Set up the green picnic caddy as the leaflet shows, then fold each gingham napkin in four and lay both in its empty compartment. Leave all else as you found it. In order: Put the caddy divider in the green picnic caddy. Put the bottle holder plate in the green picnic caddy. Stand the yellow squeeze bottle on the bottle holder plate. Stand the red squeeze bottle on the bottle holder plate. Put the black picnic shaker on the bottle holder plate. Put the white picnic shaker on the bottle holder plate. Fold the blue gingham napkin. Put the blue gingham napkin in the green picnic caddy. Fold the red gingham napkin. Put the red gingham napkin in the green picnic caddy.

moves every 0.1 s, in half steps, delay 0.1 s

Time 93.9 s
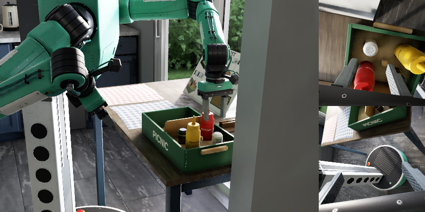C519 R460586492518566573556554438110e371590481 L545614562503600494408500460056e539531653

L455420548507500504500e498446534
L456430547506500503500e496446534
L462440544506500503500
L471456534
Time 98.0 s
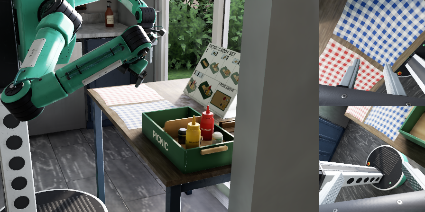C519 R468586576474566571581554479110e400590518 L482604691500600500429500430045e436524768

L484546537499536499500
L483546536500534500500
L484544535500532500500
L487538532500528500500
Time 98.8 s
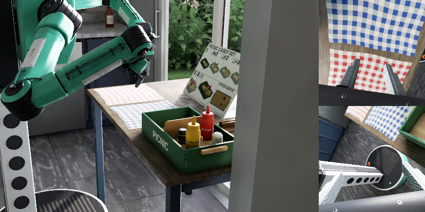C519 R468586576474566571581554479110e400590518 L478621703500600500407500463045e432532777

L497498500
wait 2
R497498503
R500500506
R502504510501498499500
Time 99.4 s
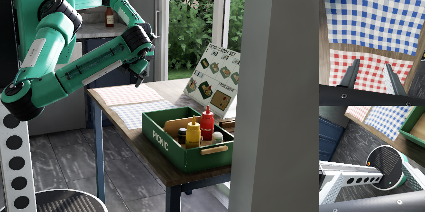C519 R468587576474566571581554479110e400590518 L478621703500600500407500464045e432532777

R503506514503498500500e514512505
R506510520503496500500e520518508
R509512525503496500500e524518509
R510512531504496501500e527518509
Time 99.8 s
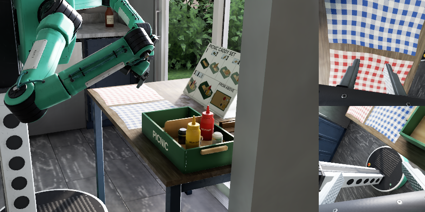C519 R470589580473565571582555482110e404593519 L478621703500600500407500464045e432532777

R513514536506494500500e532522513
R514516541506492500500e536524514
R514516546504492498500e540524516
R515516552504492498500e543526518
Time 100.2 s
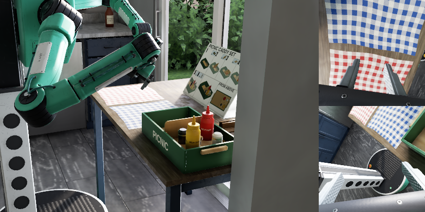C519 R473592587469562572582556488110e411598522 L478621703500600500407500464045e432532776

R516516559504490498500e549526521
R518516563504490498500e555526524
R516516567504488498500e556524525
R514514570503486497500e560522526
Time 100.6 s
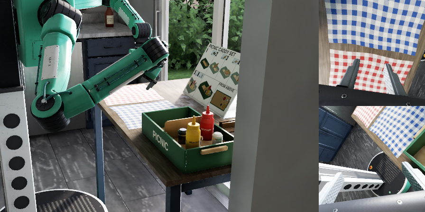C519 R478597602463560571583555497110e422604527 L478621703500600500407500464045e432532776

R511512573501486496500e563520529
R510510577503486494500e566518532
R508510579501484493500e569512532
R507508580498484493500e572508534
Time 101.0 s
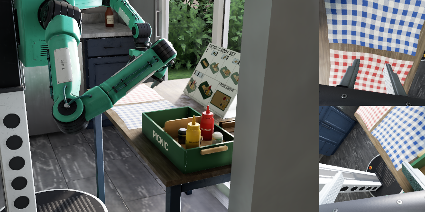C519 R481600618457560567585552508110e436607533 L478621703500600500407500464045e432532776

R506506579497484492500
R501506578497484489500
R498508575495484487500e573494536
R497508574494484489500e575488534
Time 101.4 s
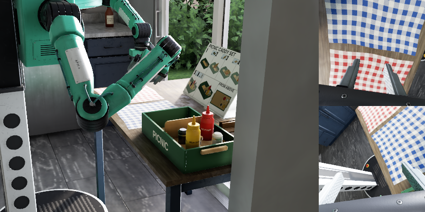C519 R482601633453565560586548516110e451607540 L478621703500600500407500464045e432532776

R497506568492484488500e573480536
R495508564491484486500e572474534
R494510560491484483500e569470534
R495512553489486482500e566468532
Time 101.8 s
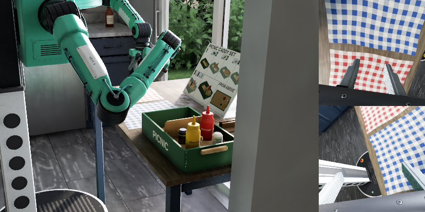C519 R482604647453573550588541524110e467601547 L478621703500600500407500464045e432532776

R496512545489486482500e563462529
R497514538488488483500e559458528
R500516533487488482500e556454525
R502516527488490481500e552452524
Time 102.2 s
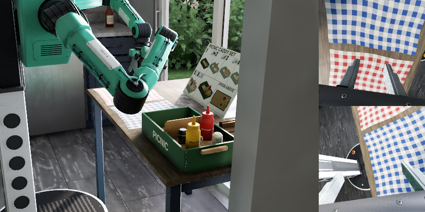C519 R482608657459584536590531530110e479593553 L478621703500600500407500464045e432532776

R505518521487490479500e549450521
R508518512485492481500e543450518
R510518507487492482500e537448516
R514518502488492481500e533448512
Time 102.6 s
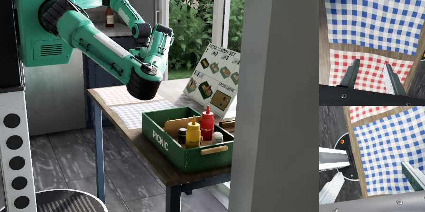C519 R484611660468591526592523533110e489582556 L478621703500600500407500464045e432532776

R515518498488494481500e530450512
R517516494487496482500e527450509
R518514489488496483500e522454509
R521512487490496485500e517456505
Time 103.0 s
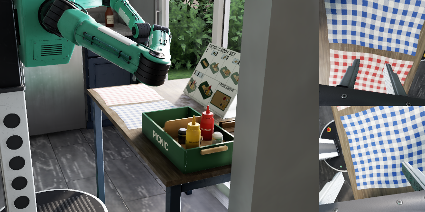C519 R488616659481597515593513535110e494571558 L478621703500600500407500464045e432532776

R519512485490498485500e516458507
R519510485488498486500e516460507
R521508484490498488500e512466505
R521506484491498489500e510464501
